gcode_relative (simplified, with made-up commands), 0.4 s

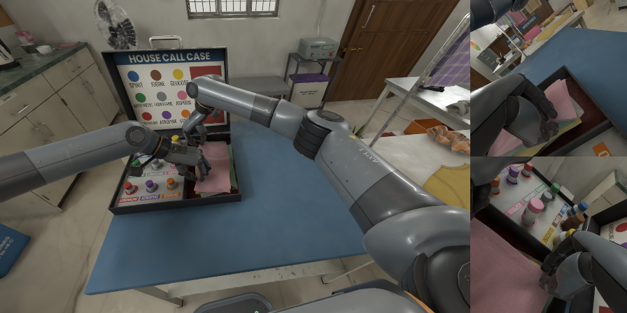R 658 18 51, -1 -17 -99, 7 98 -17, 4, tips 17 38 123, 25 60 125, 6 56 125, -13 41 60. L 489 31 50, -2 -17 -98, 6 98 -18, 7, tips 17 -34 122, 24 -55 125, 6 -59 124, -13 -41 62. Base. Head -11 46. Camera 129 -16 499, 68 -14 -72, -20 -98 0

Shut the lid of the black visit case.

T1 G91 G1 X0.2 Y2.4 Z3.2 A2.6 B-0.2 C0.0 S25.3
T1 M100 (thumb) 0.3 -2.4 0.3
T1 M100 (index) 0.1 2.4 -0.1
T1 M100 (middle) 0.0 2.6 -0.9
T1 M100 (ring) 0.2 -0.7 3.7
T2 G91 G1 X0.5 Y2.6 Z2.8 A2.8 B-0.3 C0.0 S25.8
T2 M100 (thumb) 0.0 2.2 0.6
T2 M100 (index) 0.7 -4.5 -0.2
T2 M100 (middle) 0.0 -1.9 0.5
T2 M100 (ring) 0.2 1.2 1.6
